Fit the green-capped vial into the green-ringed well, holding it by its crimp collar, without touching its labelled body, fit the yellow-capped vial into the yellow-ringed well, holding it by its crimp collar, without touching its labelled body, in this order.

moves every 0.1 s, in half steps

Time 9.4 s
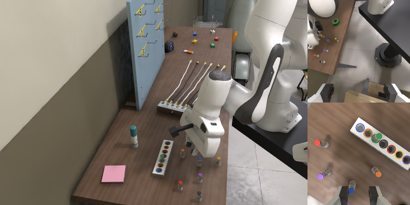C534 R530681434470595489466500594032e611555481 L600638376487578561598519497080e715549357

R595504492502502498500
R583506493
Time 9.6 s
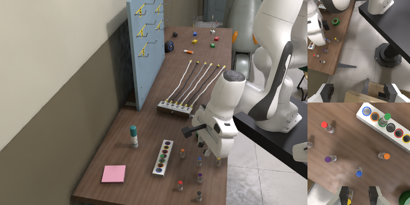C534 R540681433471595490467500594032e616554484 L600638376487578561598519497080e715549357

R569508494
R547512496500500498500
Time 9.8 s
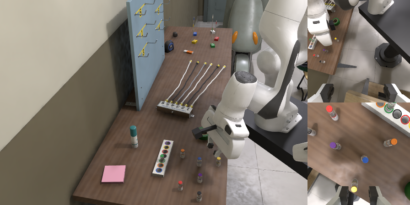C534 R548682433471595490467500595032e620553485 L600638376487578561598519497080e715549357

R526514498
R510510501
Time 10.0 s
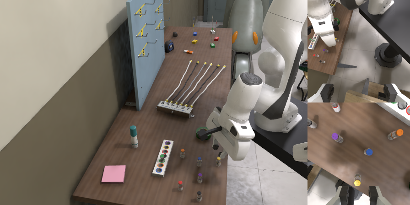C534 R551684432471595490467500595032e621553484 L600638376486578561598519497080e715549357

hold
hold
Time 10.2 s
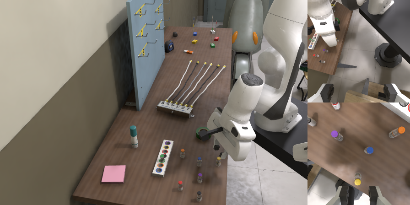C534 R551684433471595490467500595032e621553484 L600638376486578561598519497080e715549357

hold
hold
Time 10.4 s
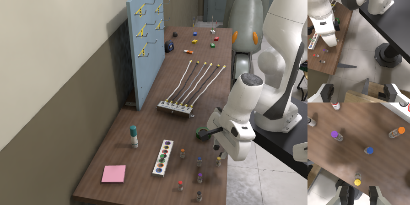C534 R551684433471595490467500595032e621553484 L600638376486578561598519497080e715549357

R498510498
R500520496
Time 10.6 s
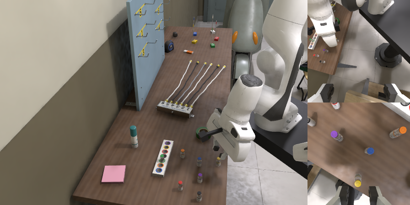C534 R551685432471595490467500595032e620553483 L600638376486578561598519497080e715549357

R500526496
R502526498
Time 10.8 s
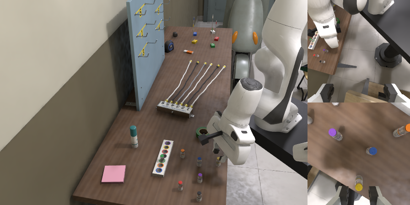C534 R551688432471595490467500595032e619555480 L600638376486578561598519497080e715549357

R500522500
R500514502
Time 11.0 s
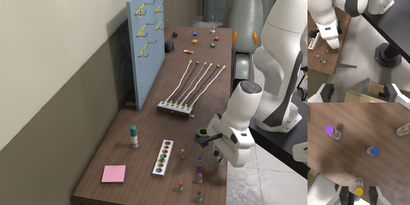C534 R551691432471595490467500595032e617556478 L600638376486578561598519497080e715549357

R500506500
hold
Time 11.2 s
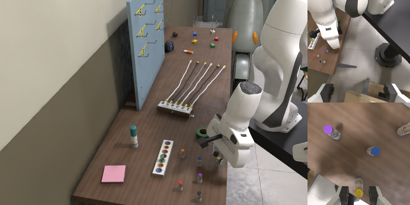C534 R551691432471595490467500595032e617556477 L600638376486578561598519497080e715549357

hold
R500500502500502500468
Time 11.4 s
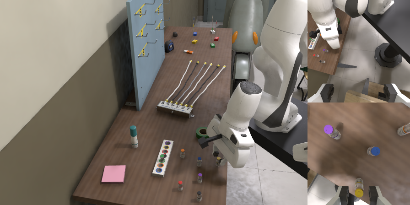C534 R551691432471595490467500595032e617556477 L600638376486578561598519497080e715549357

hold
R502500500500500500500
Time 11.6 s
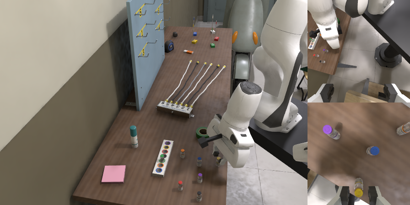C534 R551691432471595490468500595019e617556477 L600638376486578561598519497080e715549357

hold
hold
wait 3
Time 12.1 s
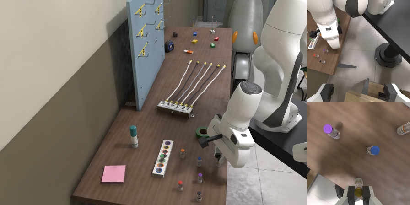C534 R552691432471595490468500595011e617556477 L600638376486578561598519497080e715549357

R498484500
R496468502
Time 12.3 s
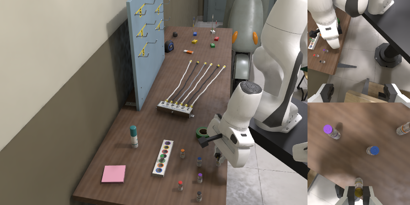C534 R551690432471595490468500595011e618556478 L600638376486578561598519497080e715549357

R488460505
R477458510e519486534
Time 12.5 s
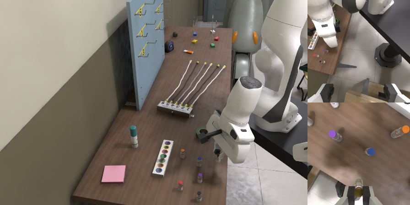C534 R550685432471595490468500595012e619554482 L600638376486578561598519497080e715549357

R471456513500502500500e521488530
R454462522
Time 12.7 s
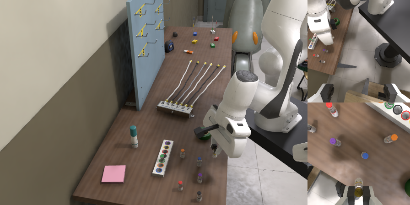C534 R547681434472595490468501595012e621552486 L600638376487578561598519497080e715549357

R427474534502504500500
R420486537
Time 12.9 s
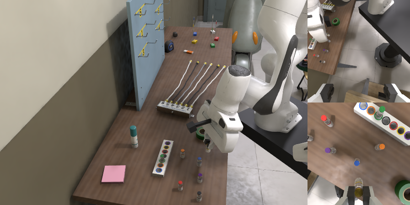C534 R540678437471595491469500595012e619552488 L600638376486578561598519497080e715549357

R433494532
R441498527498502502500
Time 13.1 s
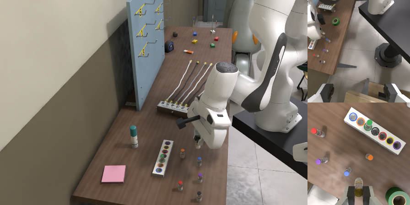C534 R532677441472596491469500595012e614552490 L600638376486578561598519497080e715549357

R435500530
R424502538500504502500
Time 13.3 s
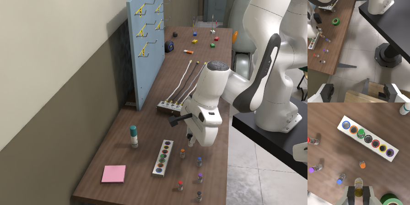C534 R525677444471595491470500595012e612553488 L600638376486578561598519497080e715549357

R416506541
R418516539
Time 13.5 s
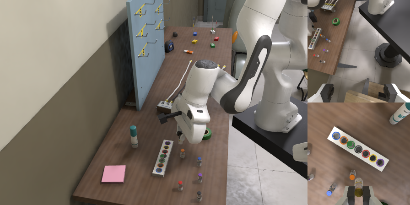C534 R516677448471595491471500596012e608555485 L600638376486578561598519497080e715549357

R433526532500502500500
R456536522500504500500
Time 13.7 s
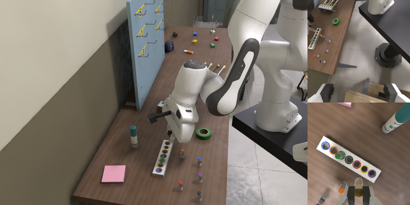C534 R509680452471595491471501596012e602558482 L600638376486578561598519497080e715549357

R477538514
R491532507
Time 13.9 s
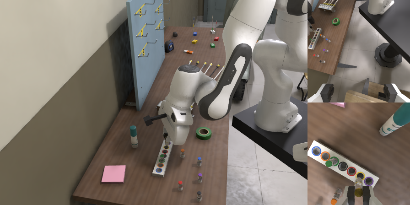C534 R506684453471595491472500596012e598560480 L600638376486578561598519497080e715549357

R498518502
R500506500
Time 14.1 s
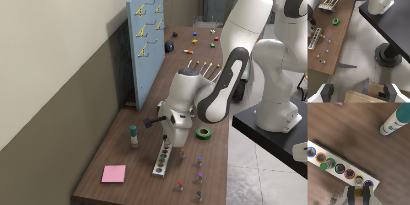C534 R505687454471595491473500596012e596561479 L600638376486578561598519497080e715549357

R500502500
hold
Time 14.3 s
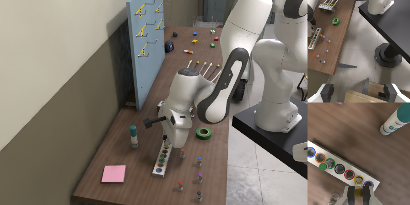C534 R505687454471595491473500596012e596561479 L600638376486578561598519497080e715549357

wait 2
R500502502
R500504502
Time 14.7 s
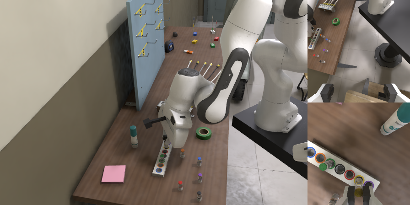C534 R505687454471595491473500596012e596561479 L600638376486578561598519497080e715549357

R500508500
R500508500e490502505
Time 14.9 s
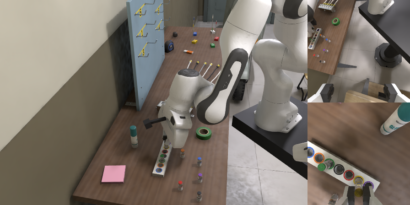C534 R505688454471595491473500596012e595562479 L600638376486578561598519497080e715549357

R500510500e487502507
R500508500e489502507
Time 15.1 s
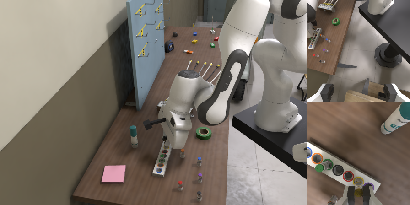C534 R505689454471595492473500596012e594562479 L600638376486578561598519497080e715549357

R500508498e490504503
R500508500e492504503
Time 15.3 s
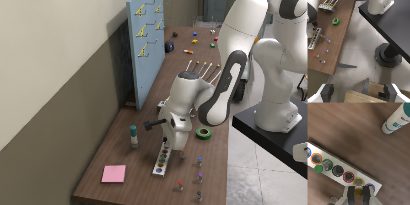C534 R505690454471595492473500596012e593562480 L600638376486578561598519497080e715549357

hold
R500500500
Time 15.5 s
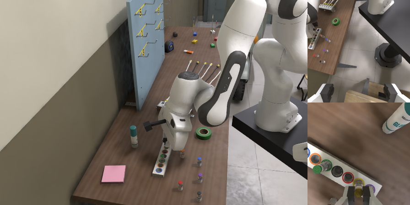C534 R505690454471595491473500596012e593563480 L600638376486578561598519497080e715549357

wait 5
R500500500500500500520
hold
hold
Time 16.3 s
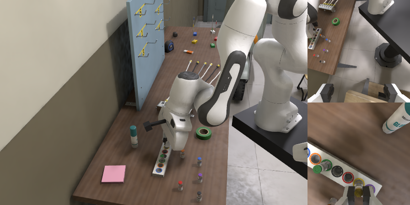C534 R505690454471595491473500596012e593562480 L600638376486578561598519497080e715549357

hold
hold
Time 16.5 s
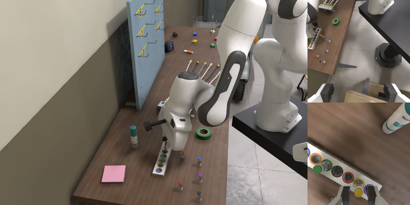C534 R505690454471595491473500596032e593562480 L600638376486578561598519497080e715549357

hold
hold
R500490500
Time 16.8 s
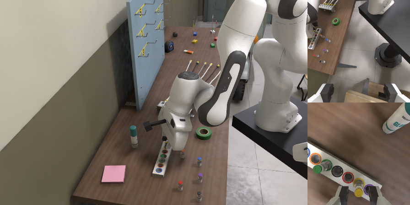C534 R505690454471595491473500596032e593562480 L600638376486578561598519497080e715549357

R500478502
R506456503
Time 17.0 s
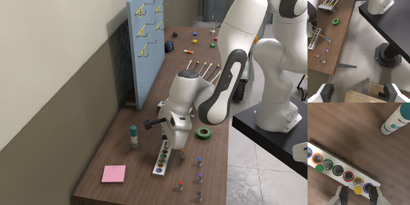C534 R505688454471595491473500596032e594561481 L600638376486578561598519497080e715549357

R514438505
R525426510
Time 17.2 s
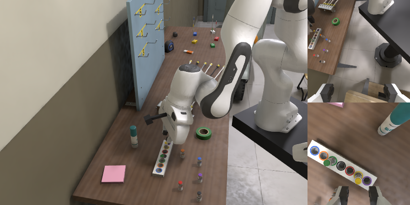C534 R507681454471595491472500596032e599558484 L600638376487578561598519497080e715549357

R536432519
R544442522
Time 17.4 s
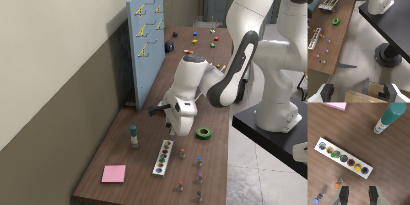C534 R510673456470595491473500596032e605553493 L600638376487578561598519497080e715549357

R546450520
R539460517
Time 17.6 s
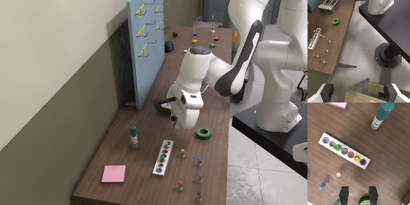C534 R516668458470595492473500596032e609551505 L600638376486578561598519497080e715549357

R525472514
R511484507
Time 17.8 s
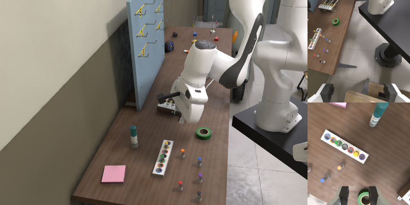C534 R518665460470595492473500596032e611550512 L600638376486578561598519497080e715549357

hold
hold
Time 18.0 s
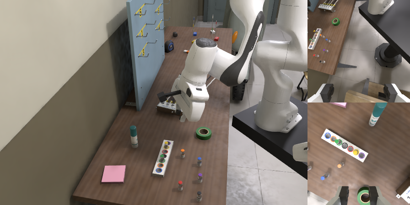C534 R519664460471595491473500596032e612550514 L600638376486578561598519497080e715549357

hold
R500500500
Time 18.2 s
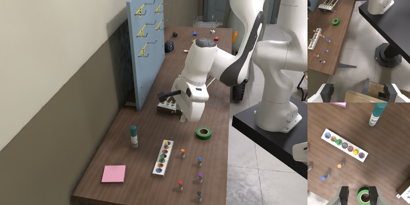C534 R519664460471595491473500596032e612550514 L600638376486578561598519497080e715549357

hold
hold
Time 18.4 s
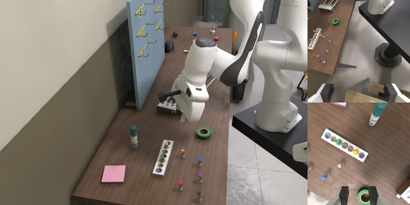C534 R519664460471595491473500596032e612550514 L600638376486578561598519497080e715549357

hold
hold
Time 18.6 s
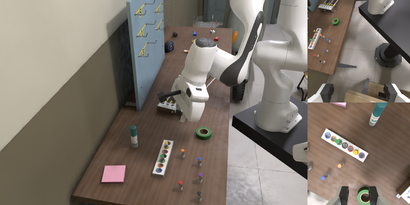C534 R519664460471595491473500596032e612550514 L600638376486578561598519497080e715549357

hold
hold
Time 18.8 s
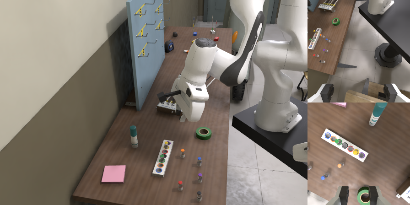C534 R519664460471595491472500596032e612550514 L600638376486578561598519497080e715549357

done
